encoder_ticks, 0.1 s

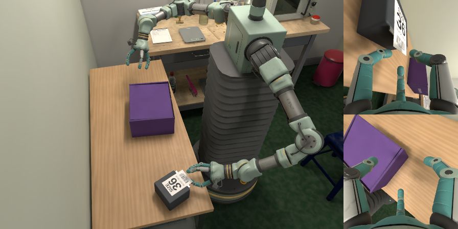R joints 73 53 -78 94 -104 65 -75, 577 -208 1049, 29 52 -81, 14 -86 -50, 110, tips 0 -62 147, 55 32 147, -54 32 146. L joints -37 62 -6 97 -125 -27 26, 391 464 913, 93 -24 -26, 31 16 94, 45, tips 0 31 146, 26 -15 147, -26 -15 147. Torso joints 492. Base. Camera 563 1060 1941, -10 -68 -72, -99 15 -1
2880,2648,1156,3123,869,2782,1196,110,0,-62,147,55,32,147,-54,32,146,1624,2757,1985,3157,621,1744,2341,45,0,31,146,26,-15,147,-26,-15,147,492,0,0,2048

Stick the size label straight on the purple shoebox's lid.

2880,2648,1156,3124,869,2782,1196,109,0,-62,147,54,31,147,-55,32,146,1681,2770,1944,3123,617,1745,2367,36,0,26,146,22,-12,147,-22,-12,147,492,0,0,2048
